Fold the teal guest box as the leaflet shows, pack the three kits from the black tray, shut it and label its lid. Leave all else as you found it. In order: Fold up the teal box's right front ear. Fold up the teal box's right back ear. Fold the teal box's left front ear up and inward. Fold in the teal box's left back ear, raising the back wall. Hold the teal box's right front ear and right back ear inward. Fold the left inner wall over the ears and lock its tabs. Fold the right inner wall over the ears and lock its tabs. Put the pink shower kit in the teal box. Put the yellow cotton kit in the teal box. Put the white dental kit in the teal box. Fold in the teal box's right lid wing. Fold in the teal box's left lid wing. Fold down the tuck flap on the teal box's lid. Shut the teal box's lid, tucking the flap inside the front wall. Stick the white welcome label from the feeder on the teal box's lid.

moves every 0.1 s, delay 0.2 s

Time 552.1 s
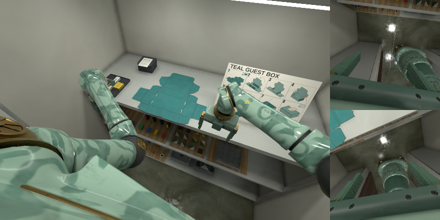C550 R551637335501600500587499451110e582569271 L434637357499600500587501450110e473604299

hold
L499500499
L496499499500502503500
L489499499499504507500
R500499499 L482498500498507511500e499500500
L476495501498510515500e500500500
L471492502498513519500e499501498
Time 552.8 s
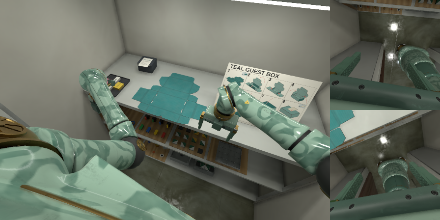C550 R551637335501600500587499451110e582569271 L432637357495600500585505448110e473605299

L465487504497515524500e497503497
L462481509496518528500e496503497
L460474514496520531500e495504497
L462465520496522534500e495504496
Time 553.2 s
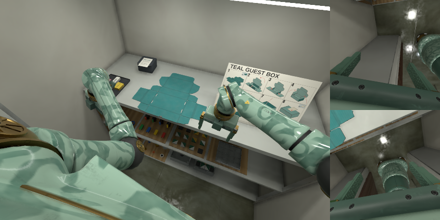C550 R551637335501600500587499451110e582569271 L420634358468595499570524433110e472605299

L467457526496524536500e495504495
L474449533496526539500e494504494
L484443539496527540500e494504494
L497440543495528541500e494505494
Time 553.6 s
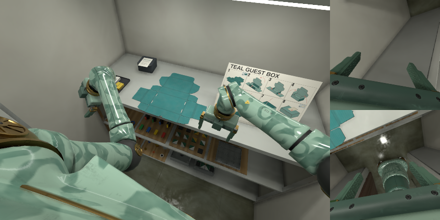C550 R551636335501600500587499451110e582569271 L404620366429569510529543414110e470606297

L512439545495529541500e493505493
L527441545496529541500e493505493
L540444544497528540500e493505493
L552451541497528539500e492505494
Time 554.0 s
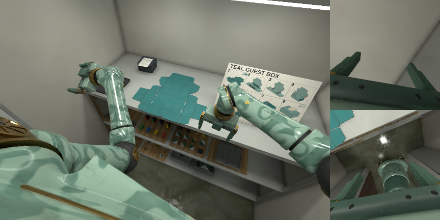C550 R551637335501600500587499451110e582569271 L402595384411522540469535411110e468608295

L560460536497527538500e492504494
L565469530497526535500e493504494
L566479522497524532500e493504494
L565486516497522529500e493504495
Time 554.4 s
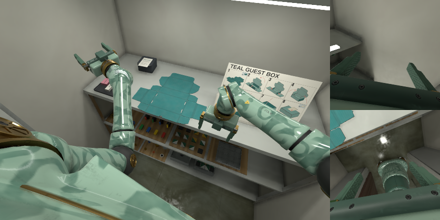C550 R551636335501600500587499451110e582569271 L423574402434480572427498432110e465609293

L559493511498519525500e494503496
L552497507499517521500e494502497
L542500503499514517500
L532501501499510513500
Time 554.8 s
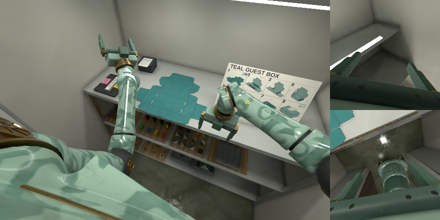C550 R551636335501600500587499451110e582569271 L449568409471463588418462457110e464610291

L520501500499506509500
L510501500
L503500499500502501500
hold
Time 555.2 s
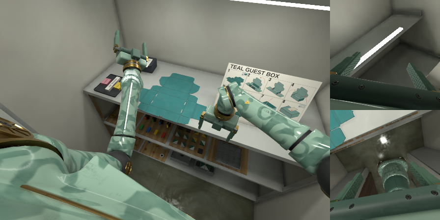C550 R551637335501600500587499451110e582569271 L464569411492461592422445470110e463611291

hold
hold
hold
hold
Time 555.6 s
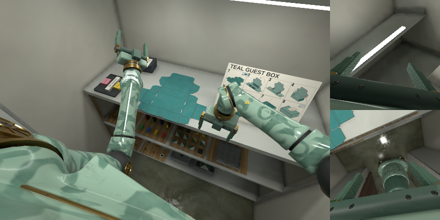C550 R551637335501600500587499451110e582569271 L464569410494461592422444471110e462611290

B501501501
B503502501
B506503502
L500500501 B509504504
B511505505
B513506505
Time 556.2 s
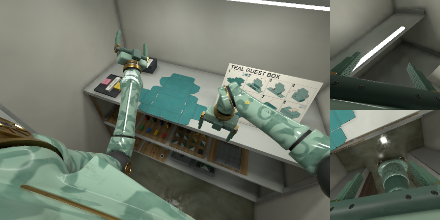C550 R551636335501600500587499451110e582570271 L464569411494461592422445471110e462611291

B515507506
B517509508
B519510509
B522511509
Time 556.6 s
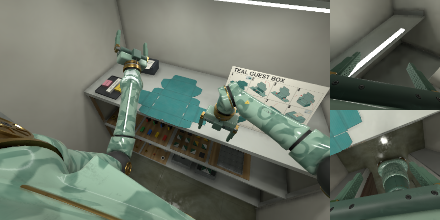C550 R551636335501600500587499451110e582570271 L464568411494461592422445471110e462611291

B523511510
B525512510
B526513511
B527513512
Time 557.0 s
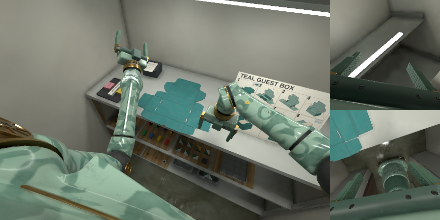C550 R551637335501600500587499451110e582569271 L464569411494461592422445471110e462611290

B528514512
B529514512
B529515513
B530515513
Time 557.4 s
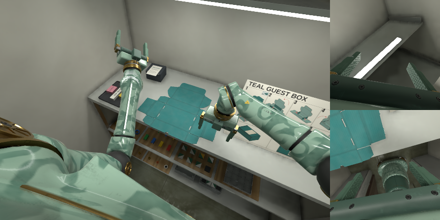C550 R551637335501600500587499451110e582569271 L464569411494461592422445471110e462611291

B530515513
B530515513
B530515513
B530515512
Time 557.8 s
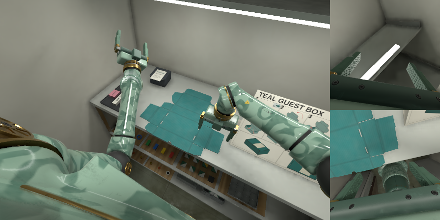C550 R551637335501600500587499451110e582569271 L464569411494461592422444471110e462611290

B529514512
B528514512
B527514512
B526513511
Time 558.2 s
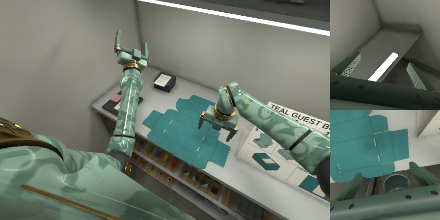C550 R551637335501600500587499451110e582569270 L464569411494461592422444472110e462611290

B524512511
B523511510
B521510509
B520510508
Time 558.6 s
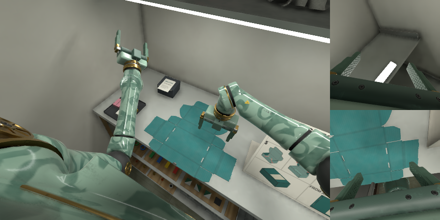C550 R551637335501600500587499451110e582569270 L464569411494461592422444472110e462611290

B517509507
B515508506
B513506506
B511505505
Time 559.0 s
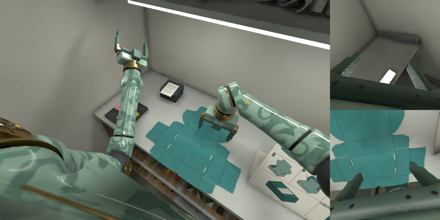C550 R551637335501600500587499451110e582569270 L464569410494461592422444471110e462611290

B509504504
B506503503
B504502502
hold
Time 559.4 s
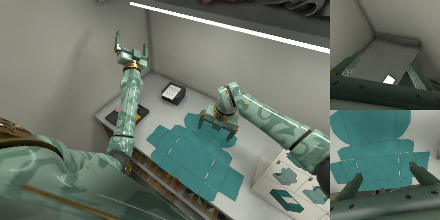C550 R551637335501600500587499451110e582569271 L464569411494461592422444471110e462611290

hold
hold
hold
R497500500500501501500
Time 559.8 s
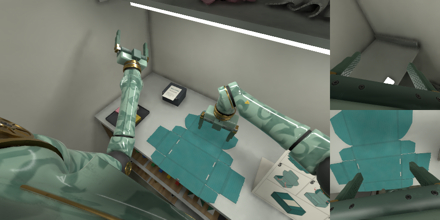C550 R551637335501600500587499451110e582569271 L464569411494461592422444471110e462611290

R493501500501503503500
R489501500501506506500e501501499
R485501500501508508500e502501499
R481501500501510510500e502502498
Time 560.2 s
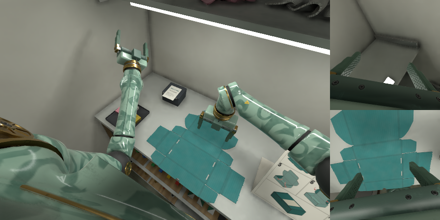C550 R549637335499600500586501449110e582570270 L464569411494461592422444471110e462611290

R477501500501513513500e503504497
R473499501500516515500e503504496
R470497501499518518500e503505496
R467494501498520520500e503506495
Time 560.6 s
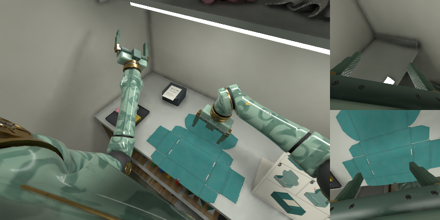C550 R542637335484599503576514437110e583571270 L464569411494461592422445471110e462611290

R464491502496524522500e503506495
R462487503493526525500e503507495
R462482505491528528500e504507494
R463477507488531530500e504508493
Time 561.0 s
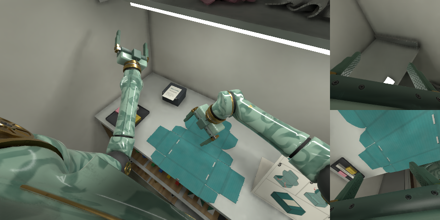C550 R527636336459591509547529417110e584573268 L464569411494461592422444471110e462611291

R466473508484533532500e504508493
R470469511480534535500e504509493
R475466514476535537500e504509492
R482465517472535539500e503510492
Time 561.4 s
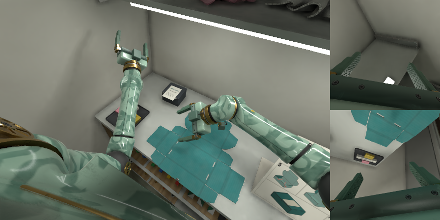C550 R512627338431569520494521403110e585576266 L464569411494461592422444471110e462611291

R491465520469535541500e504510491
R499466522466535544500e504510490
R508470523463535546500e504510490
R517477524461534547500e504510489
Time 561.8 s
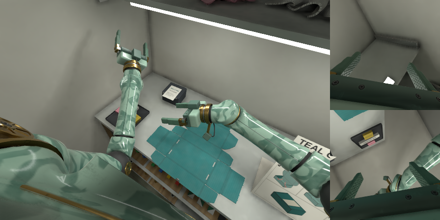C550 R504612346416537540448466421110e587579263 L464569411494461592422445471110e462611290

R525486524460533548500
R530495522459531549500
R534505518459531550500
R536515513460531549500
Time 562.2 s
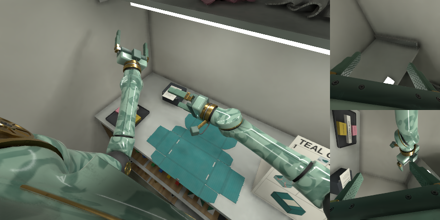C550 R510602356427512567469406484110e588583259 L464569411494461592422444471110e462611291

R536524506460531548500e503509490
R536532500461531547500e504507491
R533539493462531545500e503507491
R530543486464532542500e503506491
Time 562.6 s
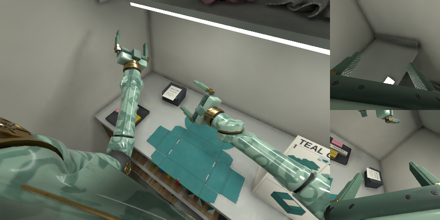C550 R525608362455517588545420539110e590587254 L464569411494461592422444471110e462611291

R529546478464532537500e505504492
R526545472466531531500e506502493
R524542467467529525500e507500494
R521537463469525519500e508498495
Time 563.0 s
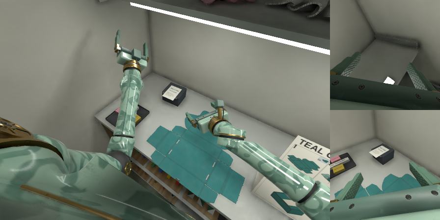C550 R539626356478545587595488530110e592589250 L464569411494461592422444471110e462611291

R518532461472522514500e509496496
R515527460474519510500e508496496
R512522460476517508500e507496497
R510518461477515506500e507496497
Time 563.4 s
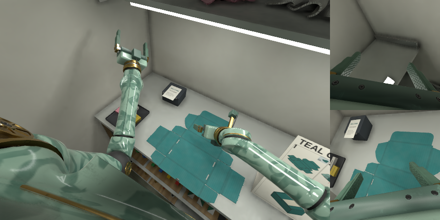C550 R548642341491575565597522488110e595589247 L464568411494461592422445471110e462611291

R508513464480513505500e506497498
R507510467482510504500e506497498
R506507471485508502500
R504504476487507502500
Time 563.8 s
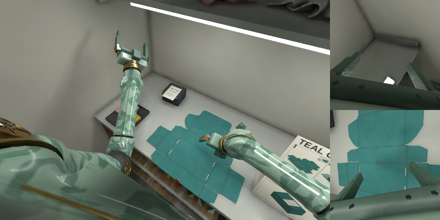C550 R552650324494592539588523459110e598588245 L464569411494461592422444471110e462611291

R503503480489506501500
R502502485492504501500
R501501490495502500500
R501500495497501500500
